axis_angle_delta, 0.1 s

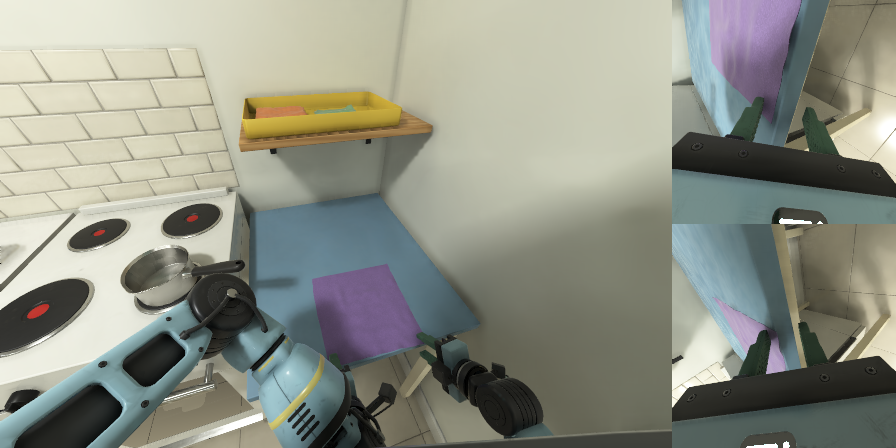R 377 -243 795, 72 27 -64, -62 -15 -77, 38. L 333 -13 789, 75 14 -64, -63 -14 -77, 52. Base. Head -3 40. Camera 148 -4 1408, 76 -4 -64, -5 -100 0

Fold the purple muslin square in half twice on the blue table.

right position: -0.3 -0.5 -0.1; rotation: -0.05 -1.00 0.00 1.0; gripper: 3.1
left position: -0.7 -0.4 0.0; rotation: 0.40 -0.91 0.00 1.1; gripper: 3.8
base: 0.0 0.0 0.0
